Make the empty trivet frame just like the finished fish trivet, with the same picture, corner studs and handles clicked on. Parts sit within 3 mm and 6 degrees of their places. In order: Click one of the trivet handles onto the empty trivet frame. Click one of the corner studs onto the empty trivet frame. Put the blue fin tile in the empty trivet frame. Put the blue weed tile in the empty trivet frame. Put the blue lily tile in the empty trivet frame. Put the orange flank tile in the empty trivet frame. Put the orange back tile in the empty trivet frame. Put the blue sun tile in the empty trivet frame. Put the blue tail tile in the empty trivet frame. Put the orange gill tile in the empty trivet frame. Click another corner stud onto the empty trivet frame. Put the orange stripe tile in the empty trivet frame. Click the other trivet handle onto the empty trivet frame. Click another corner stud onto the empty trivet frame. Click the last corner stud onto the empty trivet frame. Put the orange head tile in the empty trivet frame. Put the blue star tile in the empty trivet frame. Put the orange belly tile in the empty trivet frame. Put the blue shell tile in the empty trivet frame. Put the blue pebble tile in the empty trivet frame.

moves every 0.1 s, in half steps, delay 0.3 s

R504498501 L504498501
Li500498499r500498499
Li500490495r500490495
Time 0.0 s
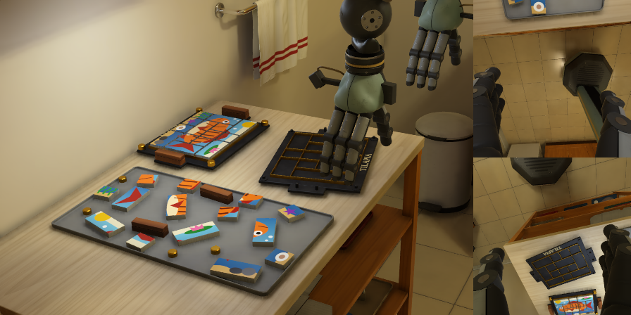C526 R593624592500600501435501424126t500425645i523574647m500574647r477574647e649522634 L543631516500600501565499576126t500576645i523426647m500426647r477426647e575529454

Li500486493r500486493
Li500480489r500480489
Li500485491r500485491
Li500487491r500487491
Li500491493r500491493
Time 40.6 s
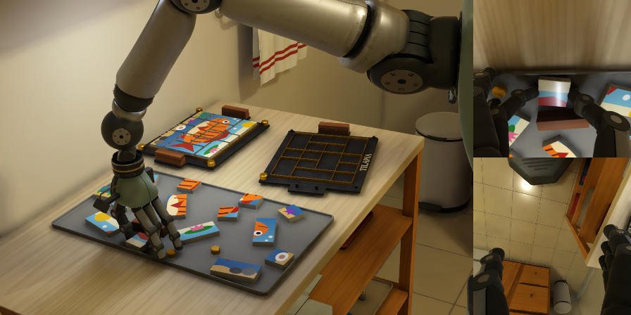C526 R623641598501600500403501525126t500425645i523574647m500574647r477574647e685539566 L440684549501600499421501562036t500529644i523422645m500475646r477421645e483554519

L548486548500520500500
L563494565500526500500
L574496578500532500500
L579498583500534500500
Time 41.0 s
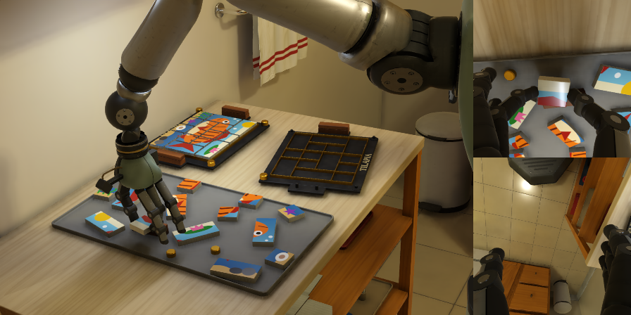C526 R623641598501600500403501525126t500425645i523574647m500574647r477574647e686539566 L444678552501600499425501566036t500529644i523422645m500475646r477422645e485550518

L581498583500532500500
L582496581500532500500
L580496581500534500500
L579496583502534500500e487532546
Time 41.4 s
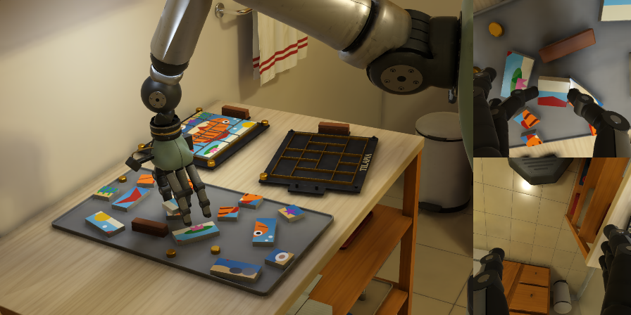C526 R623641598501600500403501525126t500425645i523574647m500574647r477574647e685539566 L459677569501600498442502582036t500529644i523422645m500475646r477422645e486549525

L581498583502534498500
L579498583500534498500
L578498583500532500500
L579496583502532502500
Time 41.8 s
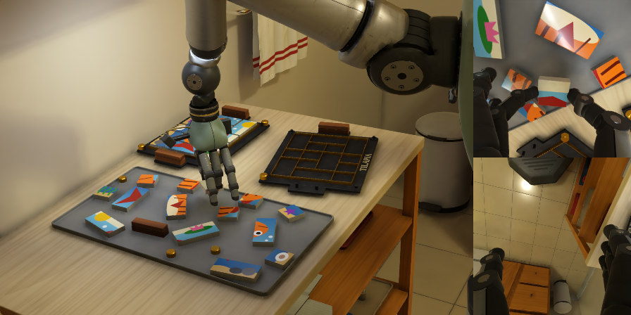C526 R623641598501600500403501525126t500425645i523574647m500574647r477574647e685539566 L477677588500600498464502593036t500529644i523422645m500475646r477422645e484553534

L578496581502532500500
L553496553500522500500
L528496526500510500500
L516496513502506500500
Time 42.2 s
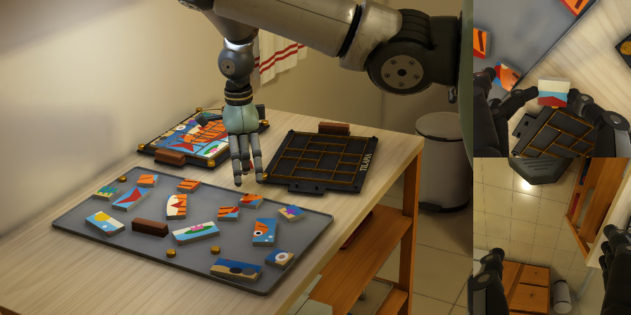C526 R623641598501600500403501525126t500425645i523574647m500574647r477574647e685539566 L497677609500600498492502600036t500529644i523422645m500475646r477422645e481568550

L514496511502506500500
L516496513502506500500
L516498513500506500500
L514498513500506500500
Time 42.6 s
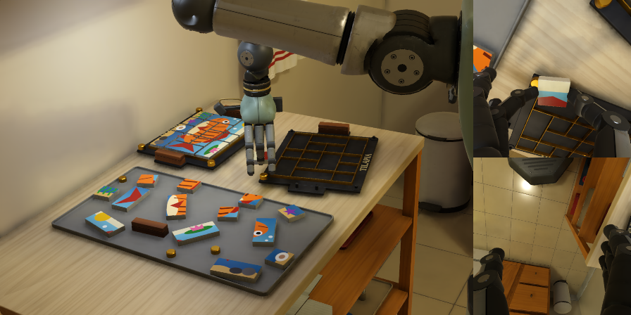C526 R623641598501600500403501525126t500425645i523574647m500574647r477574647e685539566 L503677616500600498501502600036t500529644i523422645m500475646r477422645e480576554

L514498513500504500500e501538515
L514496511500504500500e501528515
L513496507500506500500e505504515
L513496509502506500500e512468521
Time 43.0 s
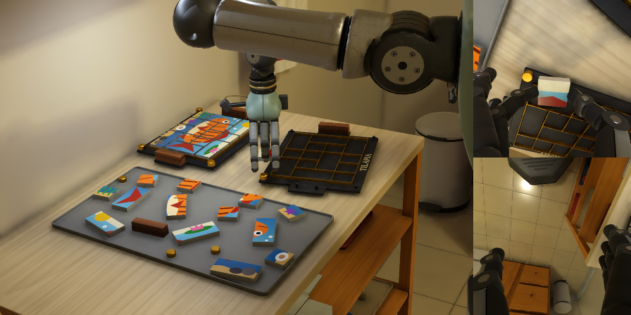C526 R623641598501600500403501525126t500425645i523574647m500574647r477574647e685539566 L506677619500600498505502600036t500529644i523422645m500475646r477422645e480584557

L519496516502508500500e522438533
L538494536502516500500
L553498553500526500500
L553508551500526500500
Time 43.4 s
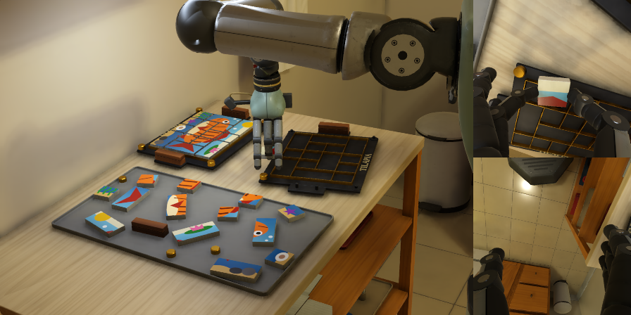C526 R623641598501600500403501525126t500425645i523574647m500574647r477574647e685539566 L508678622500600498509502600036t500529644i523422645m500475646r477422645e482579561

L541516539500522498500
L522516521500514498500
L513510509500508500500
L506504501
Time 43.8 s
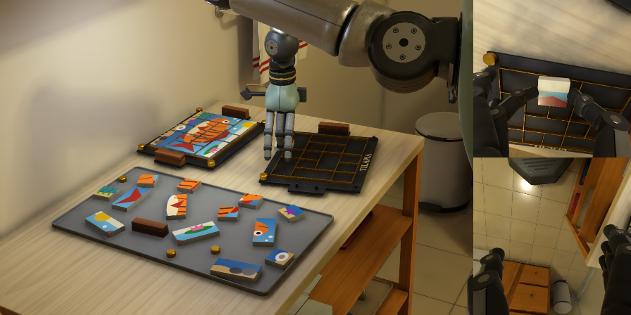C526 R623641598501600500403501525126t500425645i523574647m500574647r477574647e685539566 L519679633499600498526502596036t500529644i523422645m500475646r477422645e494568577

L502498498502500498500
hold
L500498498
hold
